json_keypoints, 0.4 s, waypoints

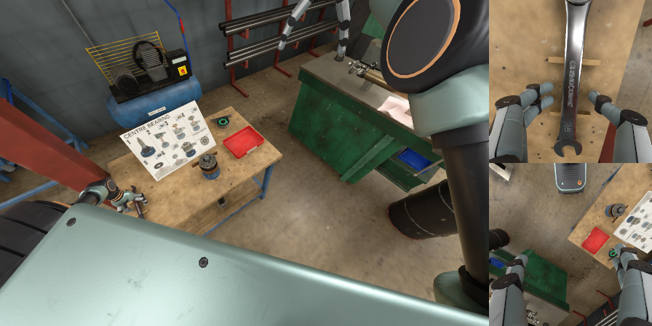R 622 -28 674, 0 0 -100, 0 100 0, 126, tips 0 -75 146, 12 74 147, -12 74 147. L 250 631 18, 3 -3 -100, -78 63 -4, 52, tips 0 35 145, 12 -34 147, -12 -34 146. Base. Camera 122 21 857, 53 13 -84, 24 -97 0
{"right": {"points": [622.2, -27.2, 793.8, 621.8, -100.6, 674.0, 621.8, 45.5, 673.5], "thumb": [0.0, -74.9, 145.6], "index": [11.5, 73.6, 146.7], "middle": [-11.5, 73.6, 146.7]}, "left": {"points": [246.5, 634.5, 137.6, 222.1, 653.6, 16.2, 278.0, 608.6, 19.2], "thumb": [0.0, 35.4, 145.2], "index": [11.5, -33.7, 146.6], "middle": [-11.5, -33.6, 146.5]}, "base": [0.0, 0.0, 0.000]}

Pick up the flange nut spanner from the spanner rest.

{"right": {"points": [621.9, -28.3, 794.0, 621.8, -101.6, 674.1, 621.7, 44.5, 673.9]}, "left": {"points": [246.2, 631.7, 141.2, 230.4, 644.5, 20.4, 268.3, 614.0, 22.0], "thumb": [0.0, 23.1, 145.3], "index": [11.5, -21.4, 146.6], "middle": [-11.5, -21.4, 146.5]}}
